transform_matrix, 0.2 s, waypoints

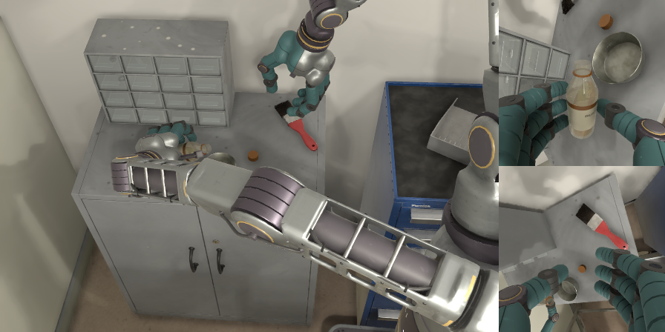R 490 -574 216, 28 -16 -95, -90 31 -32, 50, tips 0 -41 232, 37 38 234, 0 38 234, -37 38 234. L 777 -444 85, -12 -73 -67, -26 67 -69, 51, tips 0 41 232, 37 -36 234, 0 -38 234, -37 -37 234. Camera 414 536 1317, 11 -61 -79, -99 -11 -5
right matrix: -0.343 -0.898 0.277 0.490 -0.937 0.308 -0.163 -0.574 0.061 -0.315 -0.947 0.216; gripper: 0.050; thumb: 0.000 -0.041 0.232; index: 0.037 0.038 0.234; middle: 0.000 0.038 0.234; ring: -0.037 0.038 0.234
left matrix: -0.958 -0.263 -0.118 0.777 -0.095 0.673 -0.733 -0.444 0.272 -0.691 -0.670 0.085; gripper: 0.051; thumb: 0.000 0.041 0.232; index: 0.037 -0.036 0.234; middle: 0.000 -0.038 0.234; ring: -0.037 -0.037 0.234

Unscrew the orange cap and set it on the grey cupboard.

right matrix: -0.344 -0.899 0.271 0.481 -0.937 0.309 -0.164 -0.581 0.064 -0.310 -0.949 0.227; gripper: 0.051
left matrix: -0.991 -0.120 -0.068 0.777 -0.041 0.726 -0.686 -0.444 0.131 -0.677 -0.724 0.081; gripper: 0.037; thumb: 0.000 0.025 0.228; index: 0.037 -0.030 0.232; middle: 0.000 -0.030 0.232; ring: -0.037 -0.031 0.233
